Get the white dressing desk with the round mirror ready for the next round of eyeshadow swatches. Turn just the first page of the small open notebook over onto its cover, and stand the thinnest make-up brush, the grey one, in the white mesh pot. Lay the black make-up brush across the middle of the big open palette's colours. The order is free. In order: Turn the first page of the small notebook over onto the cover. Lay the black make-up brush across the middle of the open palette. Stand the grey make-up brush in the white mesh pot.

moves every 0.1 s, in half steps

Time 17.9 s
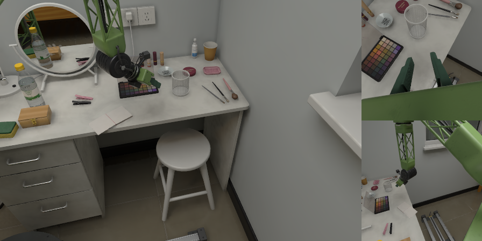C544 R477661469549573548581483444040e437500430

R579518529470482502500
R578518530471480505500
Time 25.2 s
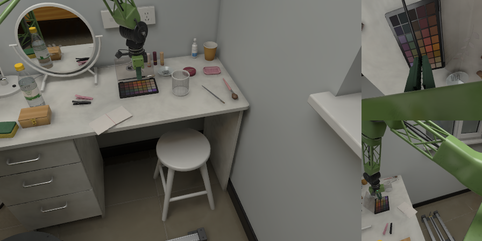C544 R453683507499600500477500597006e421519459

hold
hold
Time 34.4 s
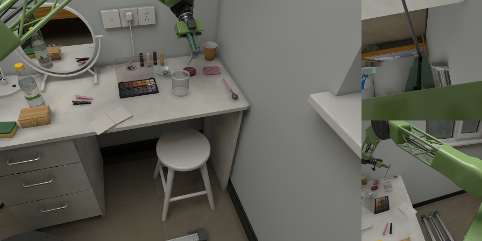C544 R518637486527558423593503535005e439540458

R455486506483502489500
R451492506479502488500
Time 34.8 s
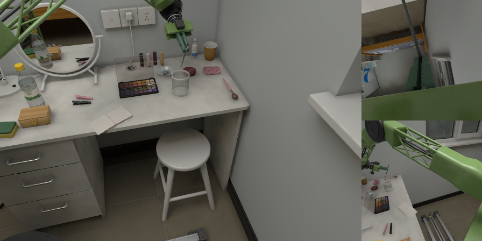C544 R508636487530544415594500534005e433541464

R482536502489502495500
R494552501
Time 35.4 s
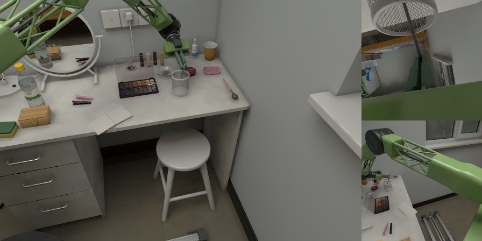C544 R507658487530540414594500533005e435558470

R500554500
R500538500
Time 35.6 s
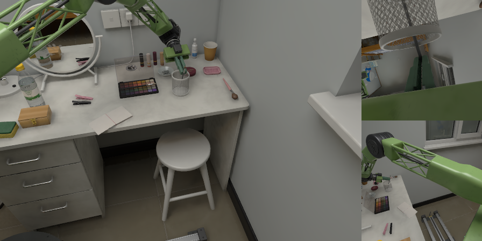C544 R507663488530540414594500533005e436562471

R500520500
R500508500501500498520
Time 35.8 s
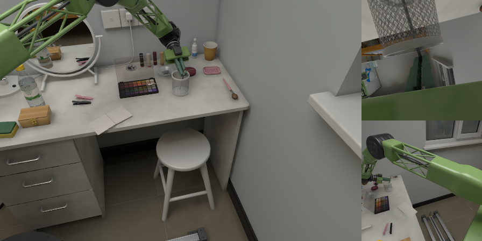C544 R507665487530541414594500533005e436564471

R500502500
R500502500
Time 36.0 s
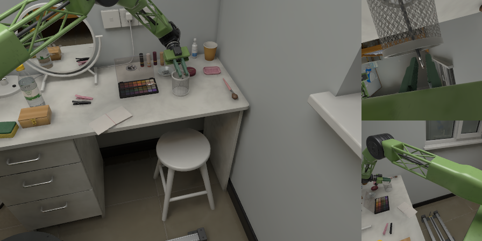C544 R507665488531541414594499533026e436564471

hold
hold
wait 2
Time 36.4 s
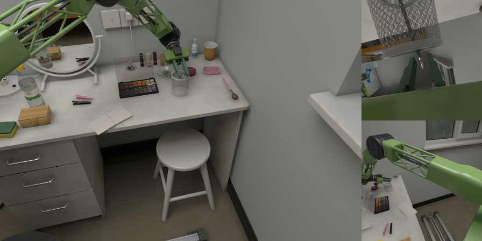C544 R507665488531541414594499533026e436564471

R493488517499500502500
R487474534
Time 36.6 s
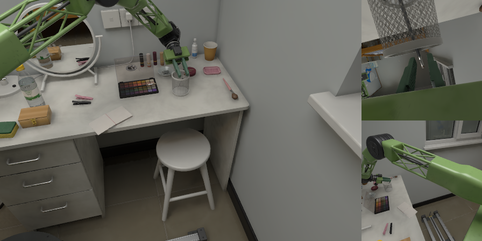C544 R507664489530541414594500533026e436565472

R484462542
R487454542500502500540
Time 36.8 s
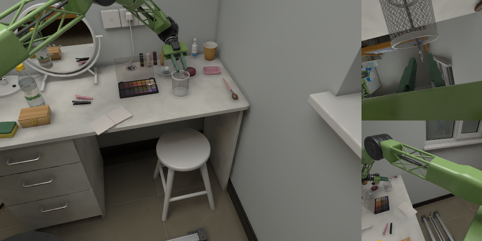C544 R505660494530541414594500533026e433564473

R488442536500502500540
R490430529500500500540
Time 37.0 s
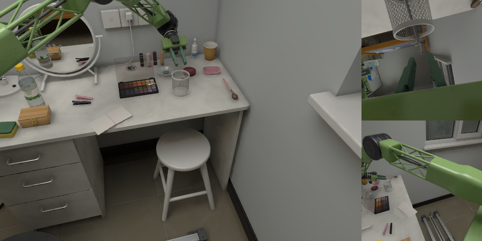C544 R503655498530541414595500532035e431563474

R493418522500500500540
R496420517500500500540
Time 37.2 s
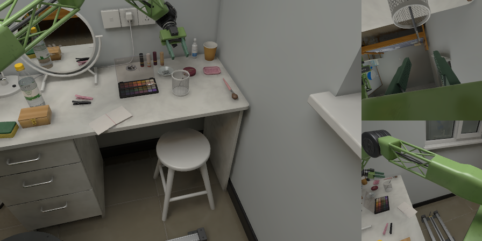C544 R503648500530541414595500533055e430558474

R499436509500500500540
R498450503500500500528
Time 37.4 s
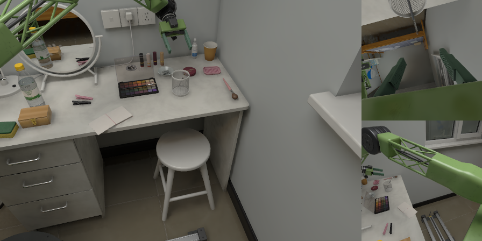C544 R502638501530541414595500533090e428554473

R499474502
hold
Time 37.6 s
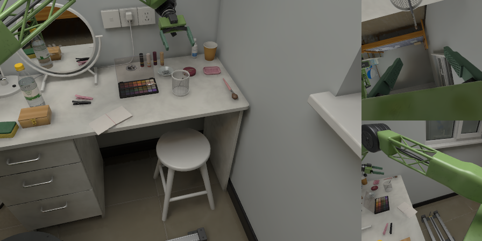C544 R502635502530541414595500533104e428552472

hold
hold
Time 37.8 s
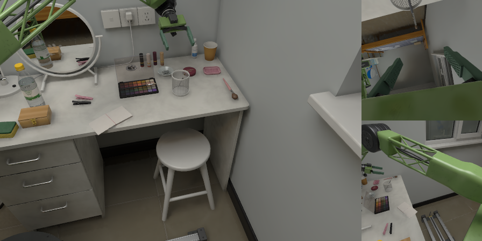C544 R502635502530541414595500533104e428552472

hold
hold
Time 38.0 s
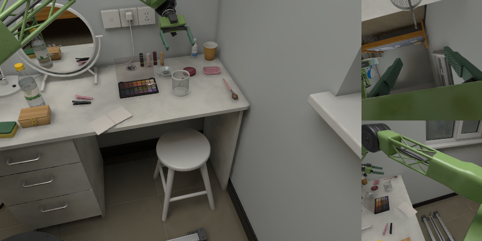C544 R502635502530541414595500533104e428552472

hold
hold
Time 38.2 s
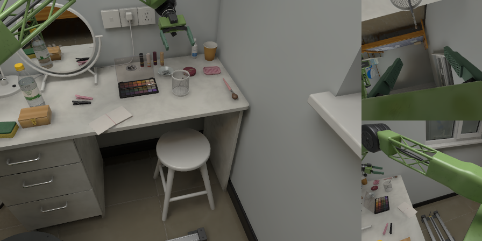C544 R502635502530541414595500533104e428552472

hold
hold
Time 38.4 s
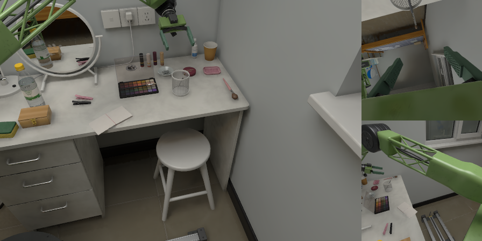C544 R502635502530541414595500533104e428552472

done
